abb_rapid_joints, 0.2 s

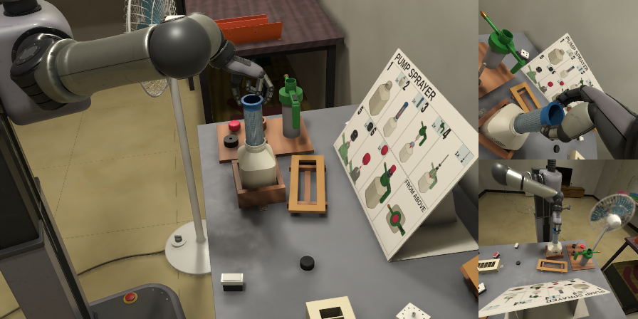R joints 113 46 63 127 -121 -83 102, 463 -110 252, 0 -8 -100, 95 -32 3, 37, tips 13 13 104, 20 62 105, 5 63 105, -8 36 47. Torso joints 843. Base. Camera 131 -1023 796, 24 77 -59, 93 -35 -8
MoveAbsJ [113.5,45.6,63.2,126.8,-120.9,-83.1,101.8], vmax, fine, tool0;
g_MoveTo 36.9;
Set_thumb [12.8,13.2,104.3];
Set_index [20.0,62.2,104.8];
Set_middle [5.2,63.2,105.0];
Set_ring [-8.2,36.2,46.6];
Set_torso [842.6];
Set_base [0.0,0.0,0.0];

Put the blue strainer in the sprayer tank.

MoveAbsJ [110.7,44.7,60.8,126.4,-124.9,-81.5,104.4], vmax, fine, tool0;
g_MoveTo 21.7;
Set_thumb [13.1,24.9,103.0];
Set_index [19.5,57.6,104.0];
Set_middle [5.0,56.1,102.9];
Set_ring [-8.2,36.3,46.5];
